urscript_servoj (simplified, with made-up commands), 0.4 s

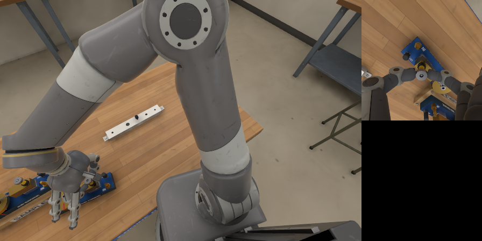R joints -8 27 68 122 -48 61 -69, 236 396 97, 0 0 -100, -84 55 0, 20, tips 0 -23 158, 30 124 157, 0 20 161, -30 124 157. Torso joints 745. Base. Camera 7 137 720, 51 -15 -85, -28 -96 0
servoj([-0.1426, 0.4684, 1.1827, 2.1238, -0.8421, 1.0587, -1.1964])
rq_move(222)
set_thumb([0.000, -0.023, 0.158])
set_index([0.030, 0.124, 0.157])
set_middle([0.000, 0.020, 0.161])
set_ring([-0.030, 0.124, 0.157])
set_torso([0.745])
set_base([0.000, 0.000, 0.0000])

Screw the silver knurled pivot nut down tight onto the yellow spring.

servoj([-0.2368, 0.3964, 1.0538, 2.1206, -0.7261, 1.0129, -0.6696])
rq_move(249)
set_thumb([0.000, -0.020, 0.156])
set_index([0.030, 0.118, 0.163])
set_middle([0.000, 0.013, 0.157])
set_ring([-0.030, 0.118, 0.163])
set_base([0.000, 0.000, -0.0004])
